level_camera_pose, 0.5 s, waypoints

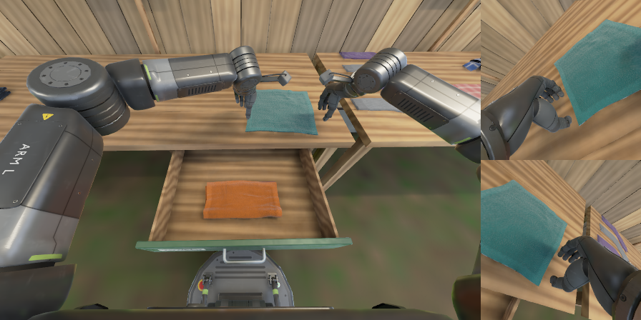R 304 384 472, 0 100 -1, 7 1 100, 46, tips 15 17 124, 21 77 125, 4 77 125, -13 77 121, -28 79 109. L 30 385 485, -1 100 0, -7 0 -100, 46, tips 15 -16 124, 21 -77 125, 4 -78 125, -12 -78 122, -28 -80 109. Base. Head 0 47. Camera 1263, 0 83 56, 100 0 0
R576596368500600499507501600046t500500500i500500500m500500500r500500500l500500500 L507596371499600500493500400046t500500500i500500500m500500500r500500500l500500500 B500500500 E500500

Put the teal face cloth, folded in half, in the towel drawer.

R574602393500600500507500600046i500500501r500499500l499500500 L514602397501600501491501400046 E501500
